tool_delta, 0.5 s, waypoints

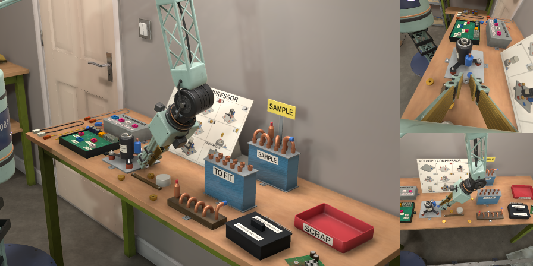R -171 722 1663, -46 75 47, 74 2 68, 22. Base. Camera 1458, 0 35 94, 100 0 0

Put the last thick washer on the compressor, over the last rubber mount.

R505498489500497502494
